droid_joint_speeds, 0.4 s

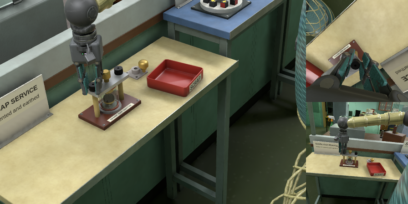R joints 97 10 77 89 97 78 -35, 726 174 134, 0 1 -100, 92 38 0, 24. Torso joints 678. Base. Camera 11 1174 918, 38 -72 -58, -90 -43 -6

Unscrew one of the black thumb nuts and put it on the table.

[-0.05, 0.06, 0.07, 0.07, -0.06, 0.06, -1.94, 1.00, 0.000, 0.000, 0.000, 0.000]
